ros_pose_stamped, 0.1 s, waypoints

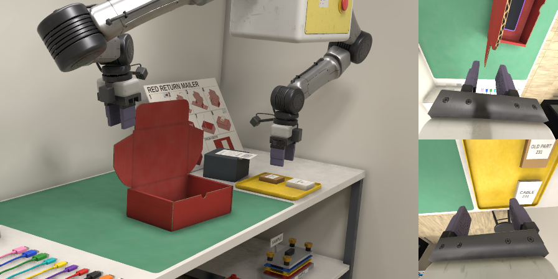R 129 -285 107, 1 -2 -100, 11 -99 2, 77. L 323 217 246, -3 -17 -99, -99 12 1, 34. Camera -702 1506 546, 51 -84 -20, -85 -53 7
right_pose: {position: {x: 0.1295, y: -0.2849, z: 0.1068}, orientation: {x: 0.998, y: 0.056, z: 0.002, w: 0.008}}
right_gripper: {position: 0.0768}
left_pose: {position: {x: 0.3232, y: 0.2170, z: 0.2458}, orientation: {x: 0.660, y: -0.747, z: 0.054, w: 0.066}}
left_gripper: {position: 0.0345}

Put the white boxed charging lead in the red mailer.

right_pose: {position: {x: 0.1219, y: -0.3485, z: 0.0968}, orientation: {x: 0.999, y: 0.049, z: 0.002, w: 0.008}}
left_pose: {position: {x: 0.3232, y: 0.2169, z: 0.2455}, orientation: {x: 0.660, y: -0.747, z: 0.053, w: 0.066}}
